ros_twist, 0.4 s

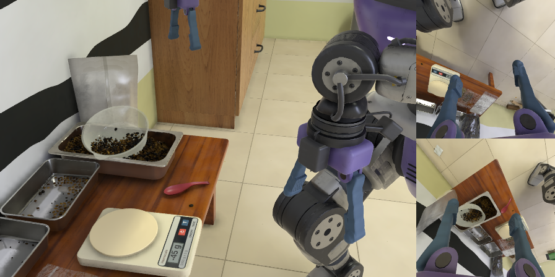R 171 -626 334, 0 0 -100, 0 100 0, 100. L 308 -4 269, 0 0 -100, 0 100 0, 100. Camera 674 275 636, -46 -73 -51, -84 54 -1

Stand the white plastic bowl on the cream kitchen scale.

right_twist: {linear: {x: 0.000, y: 0.000, z: -0.002}, angular: {x: 0.00, y: 0.00, z: 0.00}}
right_gripper: {position: 0.100}
left_twist: {linear: {x: 0.000, y: 0.000, z: -0.025}, angular: {x: 0.00, y: 0.00, z: 0.00}}
left_gripper: {position: 0.100}
